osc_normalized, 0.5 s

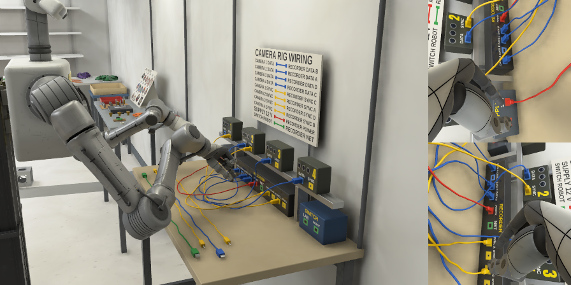R 638 -103 128, 53 -38 -76, 62 78 5, 10, tips 16 32 134, 17 69 136, 7 47 80, -11 44 71. L 645 341 127, 51 39 -77, -61 79 0, 10, tips 15 -32 134, 17 -69 135, 7 -47 80, -11 -44 71. Base. Camera 57 -1441 652, 35 90 -27, 93 -36 0

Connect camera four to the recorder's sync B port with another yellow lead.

[-0.277, -0.685, -0.048, 0.048, -0.051, -0.561, 0.81, 0.000, 0.000, 0.000, 0.000, 0.000, 0.000, 0.000, 0.000, 0.000, 0.000, 0.000, 0.000, -0.255, 0.048, -0.047, 0.005, 0.008, 0.563, 0.81, 0.000, 0.000, 0.000, 0.000, 0.000, 0.000, 0.000, 0.000, 0.000, 0.000, 0.000, 0.000, 0.000, 0.000, 0.000]
